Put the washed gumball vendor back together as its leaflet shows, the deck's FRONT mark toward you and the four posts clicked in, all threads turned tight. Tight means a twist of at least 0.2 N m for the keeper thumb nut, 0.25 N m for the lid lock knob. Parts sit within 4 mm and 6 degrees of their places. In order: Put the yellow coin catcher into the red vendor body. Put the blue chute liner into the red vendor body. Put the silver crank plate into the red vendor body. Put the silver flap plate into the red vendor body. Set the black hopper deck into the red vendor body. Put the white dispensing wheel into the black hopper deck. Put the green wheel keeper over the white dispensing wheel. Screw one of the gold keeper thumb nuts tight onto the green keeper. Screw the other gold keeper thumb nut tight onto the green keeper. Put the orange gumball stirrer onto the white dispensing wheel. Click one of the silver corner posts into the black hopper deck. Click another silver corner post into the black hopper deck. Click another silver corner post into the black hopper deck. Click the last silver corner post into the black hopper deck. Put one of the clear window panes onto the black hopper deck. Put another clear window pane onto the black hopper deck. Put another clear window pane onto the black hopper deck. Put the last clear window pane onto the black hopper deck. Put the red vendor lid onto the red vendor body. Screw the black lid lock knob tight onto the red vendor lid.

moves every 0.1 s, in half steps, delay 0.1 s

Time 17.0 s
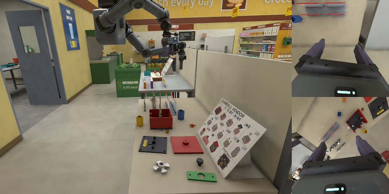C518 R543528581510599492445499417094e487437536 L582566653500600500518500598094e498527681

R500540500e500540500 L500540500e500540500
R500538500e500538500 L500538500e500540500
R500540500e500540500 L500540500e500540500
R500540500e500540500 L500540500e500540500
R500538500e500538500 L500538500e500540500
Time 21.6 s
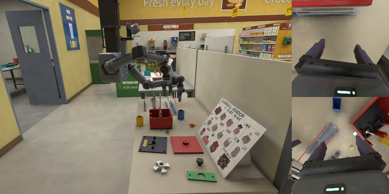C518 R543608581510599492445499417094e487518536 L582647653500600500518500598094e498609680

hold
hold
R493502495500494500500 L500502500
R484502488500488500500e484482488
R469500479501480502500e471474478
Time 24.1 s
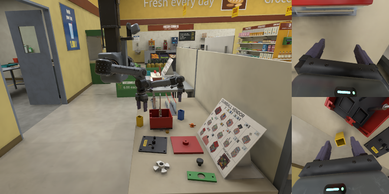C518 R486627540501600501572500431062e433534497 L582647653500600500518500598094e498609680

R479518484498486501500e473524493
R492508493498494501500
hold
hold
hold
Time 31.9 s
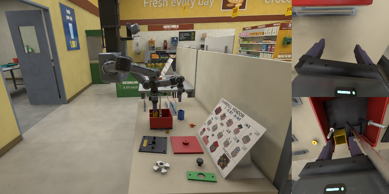C518 R513628552501600500502500400052e461532507 L582647653500600500518500598094e498609680

R503392501e479426512
R505392501e481422518
R511396503500496500500e483420526
R518400503500492500500e489426532
R536420507499486503510e510444538
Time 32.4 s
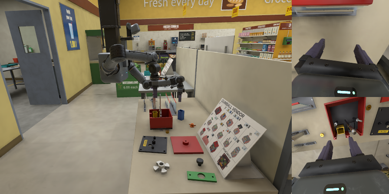C518 R514598552501600500503500400052e455513510 L582647653500600500518500598094e498609680

R562450511499478503500e539464544
R581484516500472500500e559480549
R587514519500470500500
R583542516500470500500
R576566516500472500500
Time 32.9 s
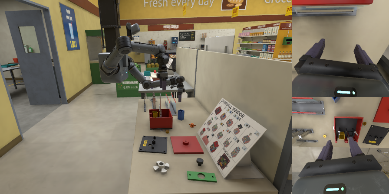C518 R531588555500600500525500403060e466504523 L582647653500600500518500598094e498609680

R571582514500474500500
R570586513499476498500
R567586512501476497500e562560536
R567588512501476497500e560566539
R567588512499476498500e558576545
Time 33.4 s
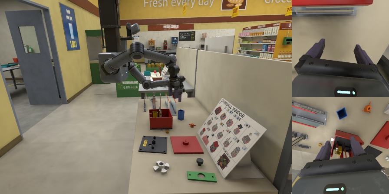C518 R553611560500600500550500414062e488519538 L582647653500600500518500598094e498609680

R565584513499476498500e555578551
R553570511500480500500e541566548
R536550507500486500500e527550535
R522530501499492498500
hold
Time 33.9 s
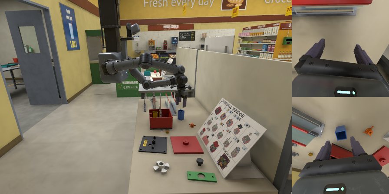C518 R568629563499600500565501424062e499534549 L582647653500600500518500598094e498609680

hold
hold
R500502500
hold
hold
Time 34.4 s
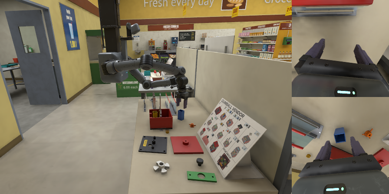C518 R568630563500600500566500425062e499535549 L582647653500600500518500598094e498609680

hold
hold
R500512500
R500528500
R498544501
R498550501
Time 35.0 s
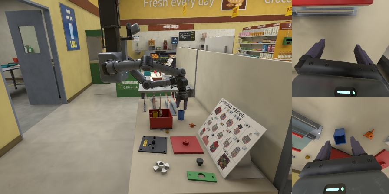C518 R568636563500600500566500425062e499538550 L582647653500600500518500598094e498609680

R500542500
R500528500
R500512500
hold
hold
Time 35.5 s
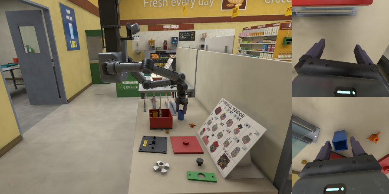C518 R568642563500600500566500425062e500542550 L582647653500600500518500598094e498609680

R500500500500500500460
R500500500500500500460
R500500500500500500460
R500500500500500500460
R500500500500500500460
R500500500500500500490
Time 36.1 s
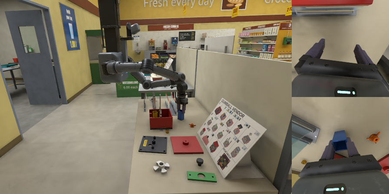C518 R568642563500600500566500425039e500542550 L582647653500600500518500598094e498609680

R500500500500500500490
R500500500500500500490
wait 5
R499482494500502500500
R496460486500504500500
R495444464500508500500
R489436442501512502500
R484432424501516502500
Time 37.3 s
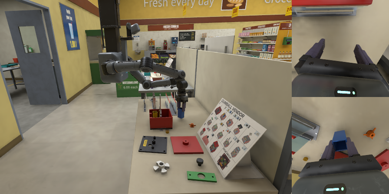C518 R567635559500600500563499422039e498538547 L582647653500600500518500598094e498609680

R477434416500518500500
R472436417500520500500
R468434421500520500500
R459434429500522500500
R449436435500526500500
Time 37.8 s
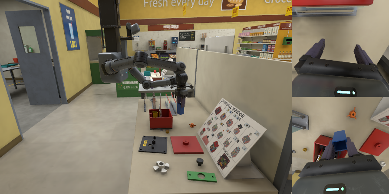C518 R559614535501600500547500412039e485525530 L582647653500600500518500598094e498609680

R433440449499526503500
R421444467499526503500e427464445
R412450488500528500500e415464445
R405456507500528500500e412464452
R401464520501524502500e417470460
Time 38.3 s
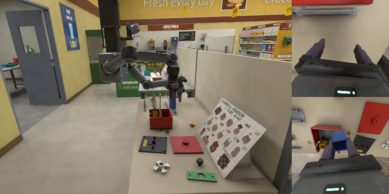C518 R541599525501600500524500403039e468517517 L582647653500600500518500598094e498609680

R402476531501522502500e421476467
R412506532501520502500e437496472
R426536531501516502500
R453566523501510502500
R476584511501506502500
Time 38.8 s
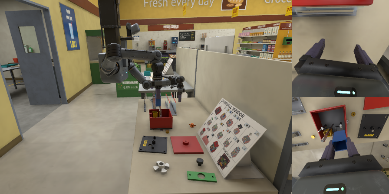C518 R515600533500600500503500400039e448517506 L582647653500600500518500598094e498609680

R493574504
R498552501
R499528498499500498500
hold
hold
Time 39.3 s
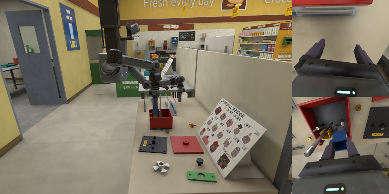C518 R513615533500600500502500400039e450522504 L582647653500600500518500598094e498609680

hold
hold
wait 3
R501512502
R501526502
R500550500
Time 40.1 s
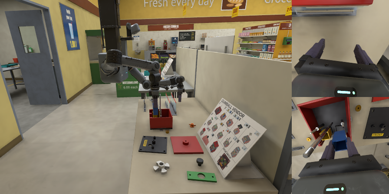C518 R513616533500600500502500400039e450522504 L582647653500600500518500598094e498609680

R500572500500498500500e515544494
R501574502e514552492
R501564502e509550492
R500550500
R499538498
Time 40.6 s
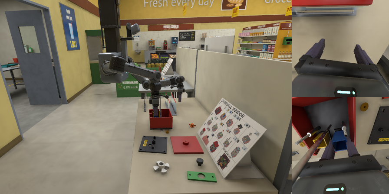C518 R513633534500600500502500400039e454533503 L582647653500600500518500598094e498609680

R500524500
R500516500
R500508500e499512498
hold
hold
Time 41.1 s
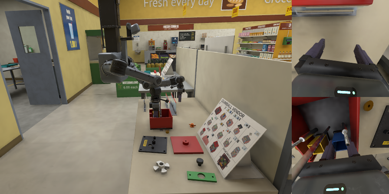C518 R513639534500600500502500400039e455537503 L582647653500600500518500598094e498609680

hold
R500502500500500500513
hold
hold
hold
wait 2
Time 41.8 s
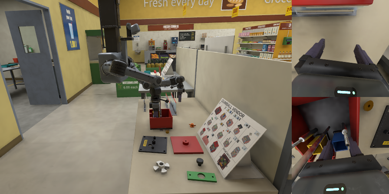C518 R513640534500600500502500400052e455538503 L582647653500600500518500598094e498609680

R500488500
R500468500
R500456500
R500454500
R498464501
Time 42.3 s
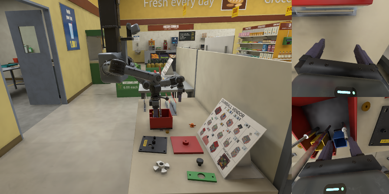C518 R513634534500600500502500400052e453536502 L582647653500600500518500598094e498609680

hold
R500498500
hold
hold
hold
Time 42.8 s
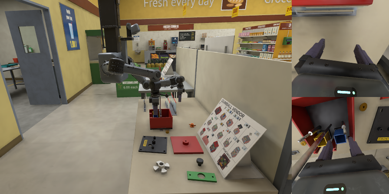C518 R513629534500600500502500400052e452534502 L582647653500600500518500598094e498609680

L502502496500502500500
L507502492499506498500
L511502487500508496500
L515502482499512494500
L518502476496516493500
L519502466495520491500e516480491
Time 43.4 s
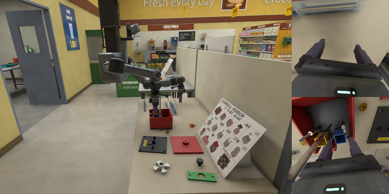C518 R513629534500600500502500400052e452534502 L584647650503600499525500597094e499608680

L519504457493522492500e520474491
L519504450491526492500e518476492
L513502442489530493500e518476492
L505500432486532492500e521472488
L502492423482538492500e524468489
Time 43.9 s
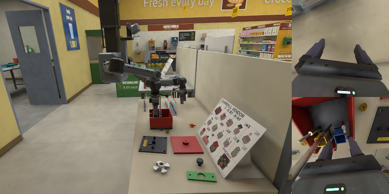C518 R513629534500600500502500400052e452534502 L589648637509599491547504588094e504602677

L505472409479548484500e529458490
L518444407484558472500e533450497
L521430416491562464500e534448503
L515430426495562464500e534448506
L502438439498564469500e532446507
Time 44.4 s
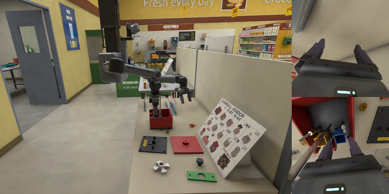C518 R513629534500600500502500400052e452534502 L592638614519594471583500555094e512590676

L486450452499566475500e530444508
L477460469503566482500e528440509
L473470490508562486500e527440510
L480480505513556486500e521448516
L493488511513548483500e516458516
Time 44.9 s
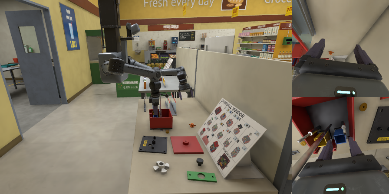C518 R513629534500600500502500400052e452534502 L588625602518590460598479497094e520574678

L501496513514544480500e513466515
L501502518516544479500e513470518
L498510524518542483500e511470519
L497516534518540487500e511470519
L495520540520538491500e508470518
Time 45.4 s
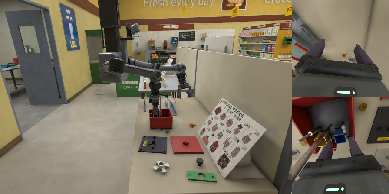C518 R513629534500600500502500400052e452534502 L587625607518592466581467452094e524565683

L496526549519536493500e510472517
L494528554519532496500e509476520
L494528561521530500500e504478519
L493528564520528502500e503478517
L494526566518524503500e502478520
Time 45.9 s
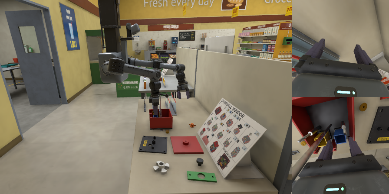C518 R513629534500600500502500400052e452534502 L585633623513597480556477421094e527556689

L492524567516522504500e506480518
L494522566515520505500e505484516
L495520563513516506500e504484514
L493518560511512507500e504484514
L493512552510510506500e504486511
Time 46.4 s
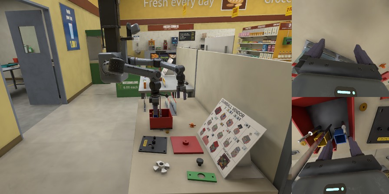C518 R513629534500600500502500400052e452534502 L584639640506599492542490410094e527552694

L494510545510510506500e500492507
L494508538507508505500e502490508
L496506530505504504500
L498502520504502502500
L498504508
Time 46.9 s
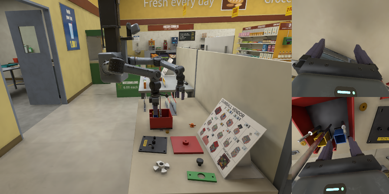C518 R513629534500600500502500400052e452534502 L582641651501600499534499406094e528549697

L498502501
L500500500
hold
hold
L490484503e502476515
L480464509e501458534
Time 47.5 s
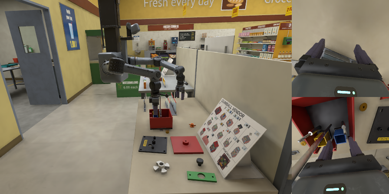C518 R513629534500600500502500400052e452534502 L582642653500600500534500406094e528550697

L469440518e497442550
L456424523501502502460e492430558
L443428529501502502460e484424565
L431444533500500500460e480440574
L415468540e478468582
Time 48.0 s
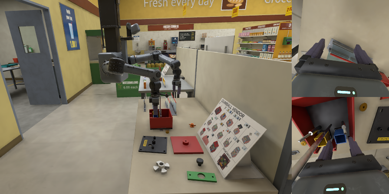C518 R513629534500600500502500400052e452534502 L570624659501600500533500406094e525530715

L406486545e476484583
L403498547499500503460e471478574
L403504547499500503464e469482571
L404516546e473500564
L409530543e476512558
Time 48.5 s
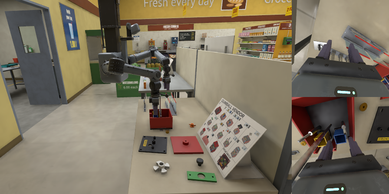C518 R513629534500600500502500400052e452534502 L546621670501600500533500406054e518526733

L415544540
L419556540
L421560539
L426558536
L443544526
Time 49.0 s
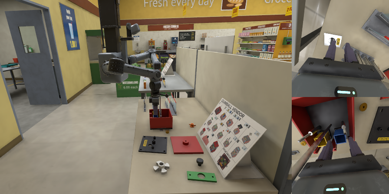C518 R513629534500600500502500400052e452534502 L522634681500600500533500406030e513533747

L462530518
L484514509
L497504502
hold
hold
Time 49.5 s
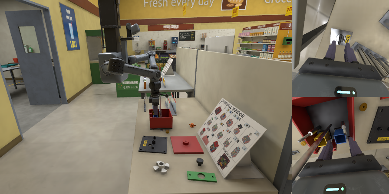C518 R513629534500600500502500400052e452534502 L513641686500600500533500406030e511538751

hold
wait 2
L501514502
L501528502
L499542503499500498500
L499548503
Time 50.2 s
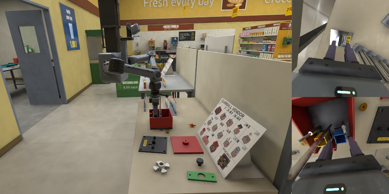C518 R513629534500600500502500400052e452534502 L513647686500600500533500406030e512542750

L501540502
L500526500
L500514500
hold
hold
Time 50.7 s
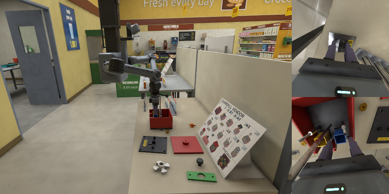C518 R513629534500600500502500400052e452534502 L513654686501600499533499406030e513546749

L500500500500500500470
hold
hold
hold
hold
hold
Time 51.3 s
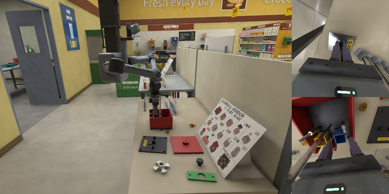C518 R513629534500600500502500400052e452534502 L513654686501600499533499406010e513546749

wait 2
R498482501 L500484500
R499460505 L500464500
R494440522504494500500 L502438499
R489426541507488500474e490470503 L501414497497500499500
R485424562510484501500e492456507 L500400493
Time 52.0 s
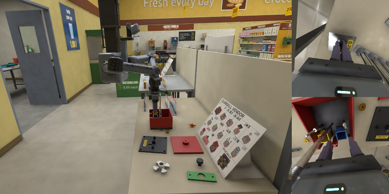C518 R512621536500600501504501400052e450532502 L513646686501600499533499406009e511542751

R483432579515480503500e501454513 L501398490497498499500
R491444588516476504500e517464518 L503404477495498499500
R505456592519472505500e532472523 L504416463489498497500
R526466589520470507500 L508436438480498493500
R548472583520470507500 L509458416473496490500
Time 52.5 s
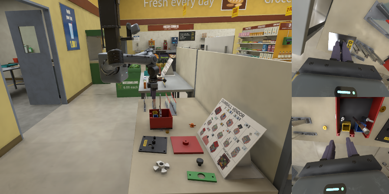C518 R510603560495599516527517405026e456520508 L514618679504600491535490407009e506528755

R564474571520470507500 L512474401470494488500e517496481
R572476560518472508500 L512482394467494487500e522500474
R559484542513480506500 L511486392464496486500e523514473
R541490527509488504500 L511490392464496486500e527518466
R520494511 L510492393466494485500
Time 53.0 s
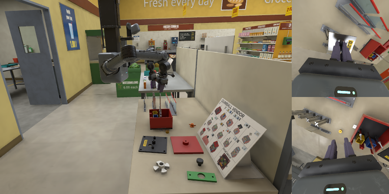C518 R527596576483594528547533418026e474516522 L517612651516591463536459416009e512529746

L511492392466494485500
L511492392465494483500
L511494395465494483500e533544449
L511494395465494483500e530550448
L513496395467494482500e527566447
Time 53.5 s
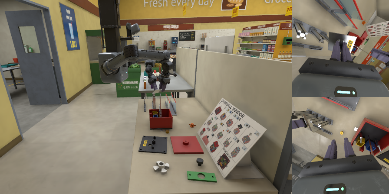C518 R528596577482594529548534419026e474516522 L520610621531572438532430436009e522539732

L513500395467494482500e524578449
R500500500 L510506397467494482500e517586449
L510510402468494481500e511584443
L511512411472494484500e505576437
L510510437479496487500e501554446
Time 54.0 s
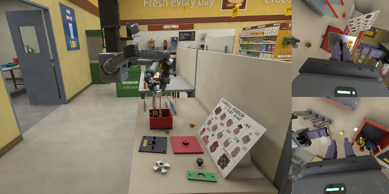C518 R528596577483594529548534419026e474516522 L523611595543547423523412459009e525557719

L506506462486498492500e500530463
L503504485493498495500e500514479
hold
hold
hold
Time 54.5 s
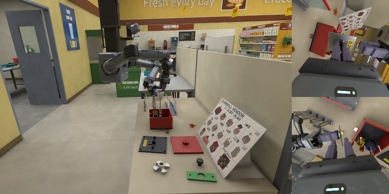C518 R528596577483594529548534419026e474516522 L524612585548535419517406470009e526564710

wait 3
R500506500
R498512501
R495522503503500501500
R492530507
R492534509
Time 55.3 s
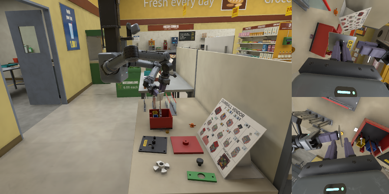C518 R528599577482594530548535419026e475518522 L524612585548535420517406470009e526564710

R494534510
R497524506
R498514504
hold
hold
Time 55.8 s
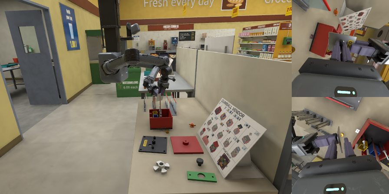C518 R526606580482594530548535419026e476522521 L524612585548535420517406470009e526564710

R500500500501500502474
hold
R500500500500500500500
hold
hold
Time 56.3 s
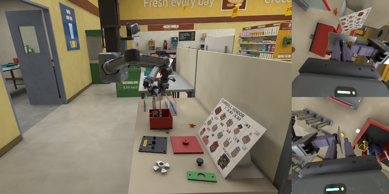C518 R526607580482593531547536419016e476522521 L524612585548535420517406470009e526564710

hold
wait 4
L502500499500500500511
hold
hold
L500500500
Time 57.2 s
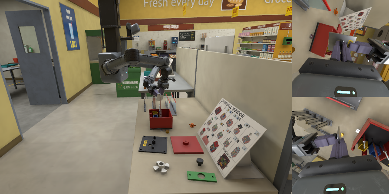C518 R526607580482594530547535419004e476522521 L524612585548535419517406470015e526564710

R501494497 L496498505
R503482494500498500500 L488494516
R499476487499492498500 L486486536503500501500
R493476476495484496500 L480478558507500505500
R486482471493478495500 L485472569512502509500e497440562
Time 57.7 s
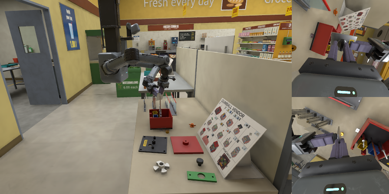C518 R526604578482594530550535421004e475520521 L522610589548535420517406469020e525563713

R478496474493474495500 L495470568518502511500e498414552
R476502475493470495500 L505470569524500514500
R474506471492466493500e488480500 L511470575528500516500
R473506469492466491500e481480495 L516468583531500517500
R471506470492466491500 L516466588532500519500
